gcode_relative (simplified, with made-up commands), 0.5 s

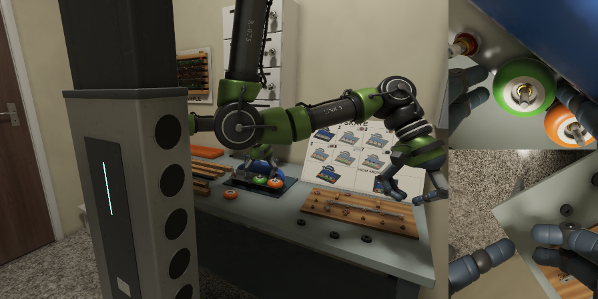R 218 -501 162, 0 1 -100, 40 92 1, 14, tips 0 -16 130, 12 15 131, -12 15 131. L 411 -42 55, 0 3 -100, 54 -84 -3, 63, tips 0 39 145, 12 -41 146, -12 -40 146. Base. Camera -413 -450 426, 79 55 -26, 57 -82 -3

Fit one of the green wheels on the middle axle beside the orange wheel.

T1 G91 G1 X0.0 Y0.0 Z0.0 A0.0 B0.0 C0.0 S13.4
T2 G91 G1 X-1.0 Y24.9 Z40.8 A0.0 B0.1 C-3.1 S70.5
T2 M100 (thumb) 0.0 2.7 0.4
